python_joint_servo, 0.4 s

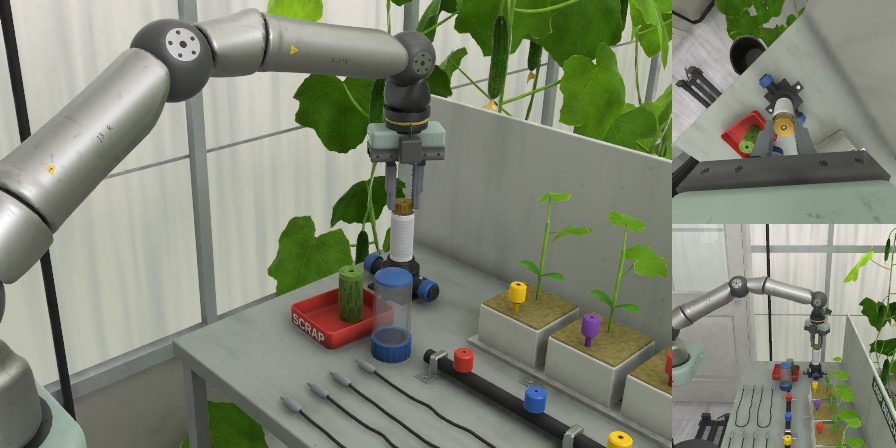R joints -20 59 -42 53 36 79 112, 724 31 159, 0 0 -100, 82 -58 0, 27. Torso joints 580. Base. Camera -135 -781 653, 60 68 -41, 75 -66 0
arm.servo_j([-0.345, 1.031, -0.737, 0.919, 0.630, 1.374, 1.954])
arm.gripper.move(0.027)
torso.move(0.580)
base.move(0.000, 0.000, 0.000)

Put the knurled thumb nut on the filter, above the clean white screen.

arm.servo_j([-0.390, 1.070, -0.867, 0.918, 0.744, 1.408, 2.599])
arm.gripper.move(0.038)
